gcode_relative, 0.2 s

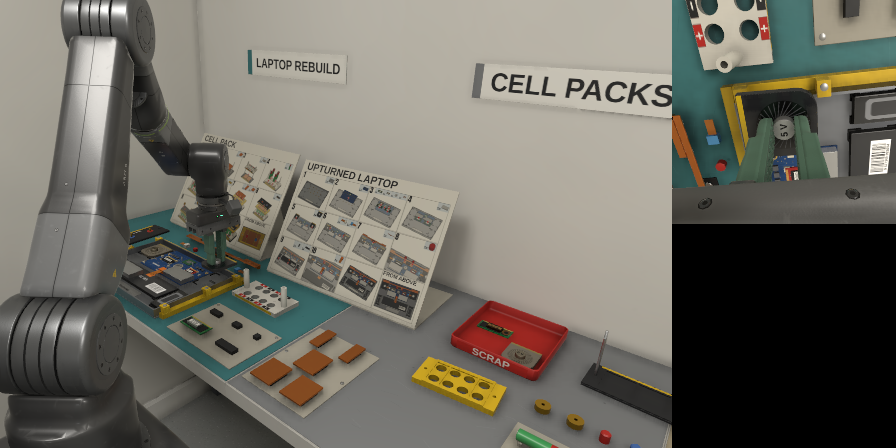R 492 284 83, 0 0 -100, -100 3 0, 16. Base. Camera -111 -556 553, 72 59 -35, 64 -77 3

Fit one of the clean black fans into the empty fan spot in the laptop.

G91 G1 X2.4 Y22.3 Z-13.7 A-0.4 B0.0 C1.4 S0.0
